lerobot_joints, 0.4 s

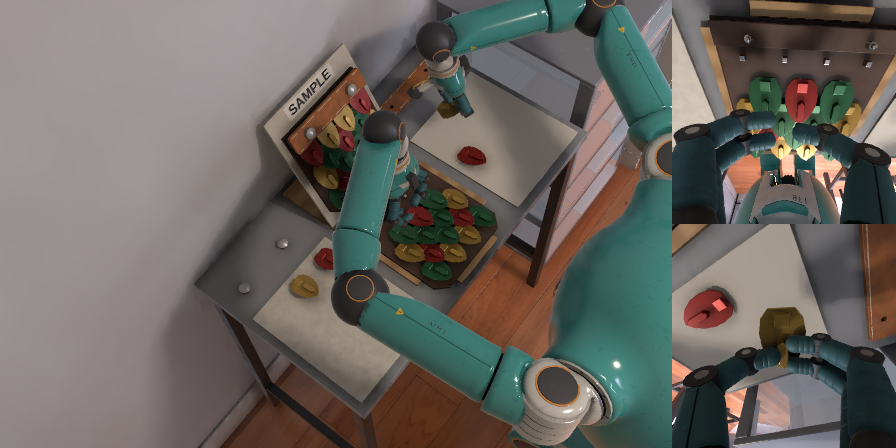R joints 115 72 -75 94 -84 103 -101, 533 -286 74, -11 -20 -97, 86 -50 0, 5, tips 0 -12 129, 12 10 130, -12 10 130. L joints 123 34 -73 78 -74 100 -24, 489 -23 73, -23 3 -97, -12 -99 0, 15, tips 0 17 129, 12 -15 130, -12 -15 130. Torso joints 329. Base. Camera 72 649 1546, 32 -35 -88, -84 -54 -9
{"right_j1.pos": 115.5, "right_j2.pos": 72.4, "right_j3.pos": -75.1, "right_j4.pos": 94.5, "right_j5.pos": -84.4, "right_j6.pos": 103.4, "right_j7.pos": -101.5, "right_grip.pos": 4, "right_thumb_x.pos": 0.0, "right_thumb_y.pos": -11.6, "right_thumb_z.pos": 128.6, "right_index_x.pos": 11.5, "right_index_y.pos": 10.0, "right_index_z.pos": 130.1, "right_middle_x.pos": -11.5, "right_middle_y.pos": 10.0, "right_middle_z.pos": 129.9, "left_j1.pos": 122.7, "left_j2.pos": 33.6, "left_j3.pos": -73.1, "left_j4.pos": 78.1, "left_j5.pos": -73.9, "left_j6.pos": 99.7, "left_j7.pos": -23.8, "left_grip.pos": 12, "left_thumb_x.pos": 0.0, "left_thumb_y.pos": 16.6, "left_thumb_z.pos": 129.1, "left_index_x.pos": 11.5, "left_index_y.pos": -15.3, "left_index_z.pos": 130.3, "left_middle_x.pos": -11.5, "left_middle_y.pos": -15.1, "left_middle_z.pos": 130.3, "t1.pos": 329.1, "forward.pos": 0.0, "left.pos": 0.0, "turn_left.pos": 0.0}

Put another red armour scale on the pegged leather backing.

{"right_j1.pos": 118.7, "right_j2.pos": 60.1, "right_j3.pos": -75.7, "right_j4.pos": 91.1, "right_j5.pos": -74.6, "right_j6.pos": 102.2, "right_j7.pos": -55.7, "right_grip.pos": 0, "right_thumb_x.pos": 0.0, "right_thumb_y.pos": -0.7, "right_thumb_z.pos": 121.2, "right_index_x.pos": 11.5, "right_index_y.pos": -1.1, "right_index_z.pos": 124.8, "right_middle_x.pos": -11.5, "right_middle_y.pos": 0.3, "right_middle_z.pos": 124.5, "left_j1.pos": 120.5, "left_j2.pos": 41.5, "left_j3.pos": -73.2, "left_j4.pos": 74.3, "left_j5.pos": -75.6, "left_j6.pos": 102.2, "left_j7.pos": -35.7, "left_grip.pos": 11, "left_thumb_x.pos": 0.0, "left_thumb_y.pos": 16.5, "left_thumb_z.pos": 128.6, "left_index_x.pos": 11.5, "left_index_y.pos": -15.2, "left_index_z.pos": 129.9, "left_middle_x.pos": -11.5, "left_middle_y.pos": -14.7, "left_middle_z.pos": 130.6, "t1.pos": 329.1, "forward.pos": 0.0, "left.pos": 0.0, "turn_left.pos": 0.0}
